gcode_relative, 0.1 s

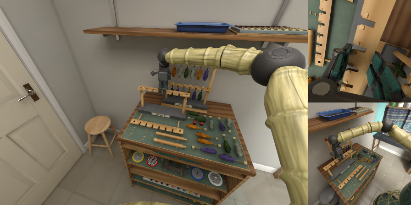R 850 112 215, 0 0 -100, 100 -6 0, 43. Camera 135 19 646, 78 17 -60, 21 -98 0

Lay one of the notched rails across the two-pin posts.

G91 G1 X0.4 Y-0.3 Z-5.2 A0.0 B0.0 C0.0 S30.4
